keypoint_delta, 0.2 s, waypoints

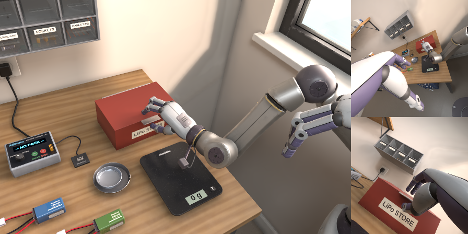R -20 628 656, -62 58 53, -44 -82 38, 36, tips 17 25 137, 25 78 138, 6 78 138, -11 31 88. L 267 315 272, 0 100 0, 84 0 -54, 106, tips 17 12 136, 28 -115 137, 5 -116 138, -18 -116 134. Camera 723, 6 68 73, 100 -9 0

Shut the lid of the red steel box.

R521490471516533484480467512t500477500i502523500m500523500r500500500 L500500500
